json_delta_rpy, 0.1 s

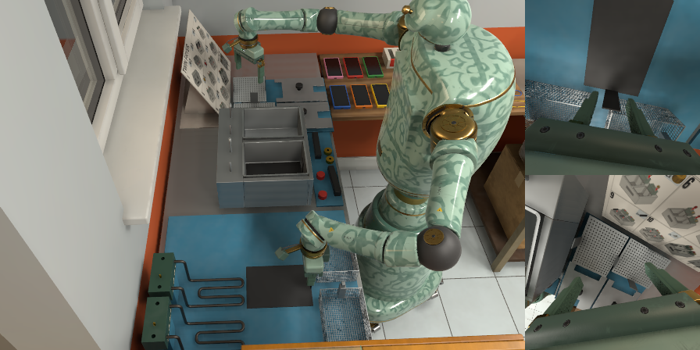R 587 -340 192, 0 0 -100, 70 -71 0, 110. L 390 419 79, 0 0 -100, 6 -100 0, 50. Base. Camera 490 1076 1226, 3 -66 -75, -100 -3 -1

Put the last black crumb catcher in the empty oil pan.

{"left": {"position": {"x": -0.1, "y": -0.4, "z": -5.0}}}
